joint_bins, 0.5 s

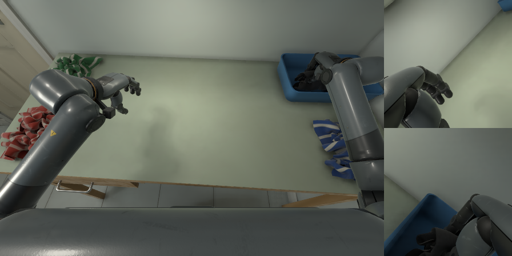R joints 9 42 2 96 34 -50 10, 641 -455 883, 30 -1 -95, 95 -4 30, 12, tips 11 19 123, 23 46 123, 6 49 125, -13 48 121. L joints -6 44 -13 143 29 -72 23, 468 198 932, 15 -6 -99, -93 34 -16, 54, tips 17 -11 123, 27 -82 125, 6 -82 124, -16 -82 121. Torso joints 632. Base. Head 0 60. Camera 117 0 1369, 50 0 -87, 0 -100 0

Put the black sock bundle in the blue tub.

159 125 109 84 132 126 120 0 128 128 128 128 128 128 128 128 128 128 128 128 128 128 128 128 128 128 128 144 128 128 128 128 128 128 128 128 128 128 128 128 128 128 128 128 128 128
